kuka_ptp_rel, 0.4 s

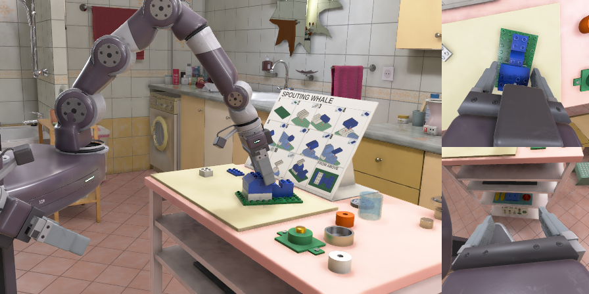R joints 56 22 16 143 66 54 -4, 274 -212 94, 42 70 -58, 87 -49 5, 94. L joints 15 33 3 109 -16 16 25, 510 329 76, 32 16 -93, 44 -90 -1, 72. Torso joints 670. Base. Camera 692 -799 391, -25 94 -21, 96 26 2

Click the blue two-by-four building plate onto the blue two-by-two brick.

R: PTP_REL {A1 0.03, A2 0.00, A3 0.04, A4 0.02, A5 0.02, A6 -0.02, A7 -0.08}
L: PTP_REL {A1 1.35, A2 -4.96, A3 -2.45, A4 0.51, A5 3.26, A6 6.39, A7 -3.17}
L: GRIP(72.7)
